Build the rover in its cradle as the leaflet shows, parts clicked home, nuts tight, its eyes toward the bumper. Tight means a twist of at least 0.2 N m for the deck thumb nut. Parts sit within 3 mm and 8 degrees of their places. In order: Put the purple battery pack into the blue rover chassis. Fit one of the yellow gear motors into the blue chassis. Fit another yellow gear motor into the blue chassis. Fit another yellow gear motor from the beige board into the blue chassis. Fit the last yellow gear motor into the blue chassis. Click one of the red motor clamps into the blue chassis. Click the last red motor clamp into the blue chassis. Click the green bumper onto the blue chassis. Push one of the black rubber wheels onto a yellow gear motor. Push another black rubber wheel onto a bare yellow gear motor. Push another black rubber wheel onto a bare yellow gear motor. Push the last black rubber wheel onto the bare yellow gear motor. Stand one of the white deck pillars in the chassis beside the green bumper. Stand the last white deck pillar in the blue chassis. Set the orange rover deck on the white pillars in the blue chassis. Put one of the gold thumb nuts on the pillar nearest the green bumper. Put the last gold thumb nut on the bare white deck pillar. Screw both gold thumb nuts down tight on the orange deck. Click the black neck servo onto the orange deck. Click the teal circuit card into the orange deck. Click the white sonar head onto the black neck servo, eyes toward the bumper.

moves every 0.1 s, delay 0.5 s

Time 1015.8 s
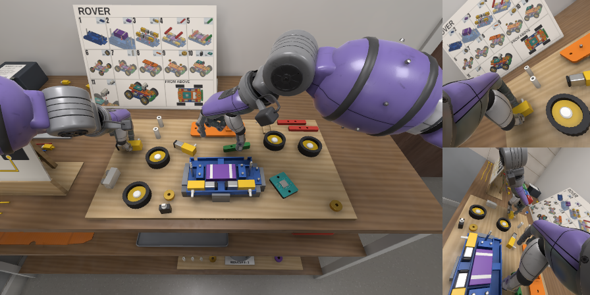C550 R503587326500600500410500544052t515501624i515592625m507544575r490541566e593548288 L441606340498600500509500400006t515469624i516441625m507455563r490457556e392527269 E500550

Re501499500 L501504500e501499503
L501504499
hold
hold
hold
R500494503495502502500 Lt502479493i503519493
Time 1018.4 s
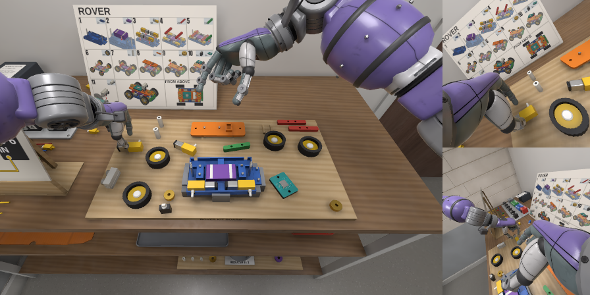C550 R501558333456556430422514560052t515501624i515592625m507544575r490541566e582546294 L442600339500600500507500400017t515476624i515430625m506457574r490460566e391524267 E500550

R500484504483505507500
R500484504483505508500
R500485504483505508500
R500489504483505507500e503506497
R499492505484505507500
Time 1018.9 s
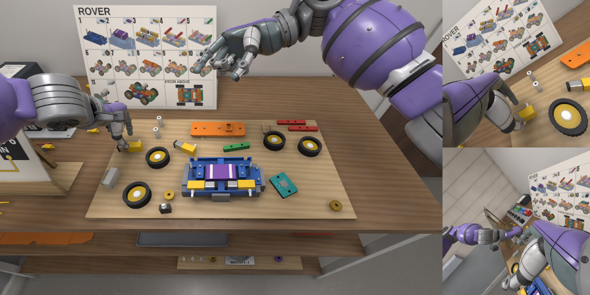C551 R501548335444526421425523562052t515501624i515592625m507544575r490541566e580548294 L442600339500600500507500400017t515476624i515430625m506457574r490460566e391524267 E500550

R498498507486504507500
R498504508489503505500e493515498
R499504505494502503500e494512499
R499502501498501501500
hold
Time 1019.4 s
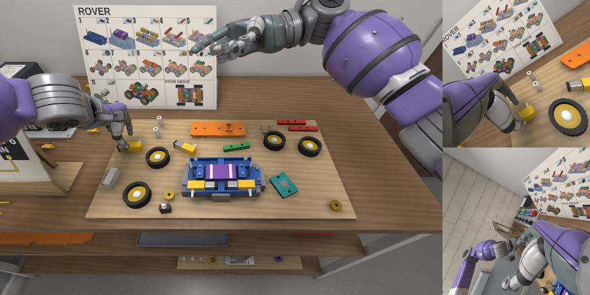C551 R501540337435494424427532560052t515501624i515592625m507544575r490541566e581552293 L442600339500600500507500400017t515476624i515430625m506457574r490460566e391524267 E500550

hold
L499507500
L499514500t500498501i500503500
L500518500t500496501i500505500e503503505
L500516500t500496500e503502505
